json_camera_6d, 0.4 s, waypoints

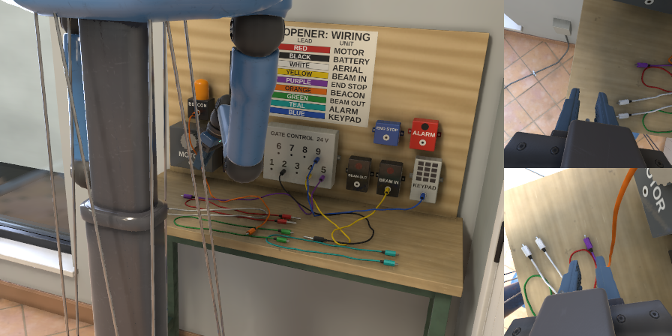R -167 -16 1698, -43 76 48, 45 -28 85, 24. L -396 -63 1661, 11 75 65, 94 14 -32, 26. Base. Camera 699, 3 -94 -34
{"right": {"position": [-0.167, -0.016, 1.698], "rotation": [-0.783, -0.580, 0.224, 0.451, -0.282, 0.847], "gripper": 0.024}, "left": {"position": [-0.396, -0.063, 1.661], "rotation": [0.329, -0.647, 0.688, 0.938, 0.141, -0.316], "gripper": 0.026}, "base": [0.000, 0.000, 0.000]}

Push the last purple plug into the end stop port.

{"right": {"position": [-0.205, 0.034, 1.734], "rotation": [-0.844, -0.532, 0.062, 0.268, -0.318, 0.909], "gripper": 0.024}, "left": {"position": [-0.397, -0.063, 1.661], "rotation": [0.330, -0.647, 0.688, 0.938, 0.141, -0.317], "gripper": 0.026}, "base": [0.000, 0.000, 0.000]}
